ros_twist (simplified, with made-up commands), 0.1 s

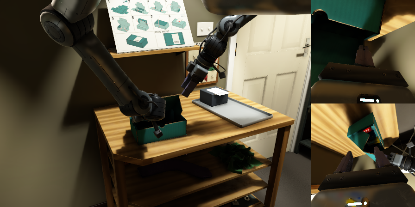R 512 -81 1004, 33 40 -85, -89 44 -14, 64. L 530 126 917, 87 2 -49, -6 100 -7, 3. Base. Camera -293 367 1308, 87 -34 -37, -37 -93 -3

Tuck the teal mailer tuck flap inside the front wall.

right_twist: {linear: {x: 0.035, y: 0.195, z: 0.023}, angular: {x: -0.49, y: 0.43, z: 1.23}}
right_gripper: {position: 0.065}
left_twist: {linear: {x: 0.000, y: 0.000, z: 0.000}, angular: {x: 0.00, y: 0.00, z: 0.00}}
left_gripper: {position: 0.000}
cmd_vel: {linear: {x: 0.000, y: 0.000}, angular: {z: 0.00}}
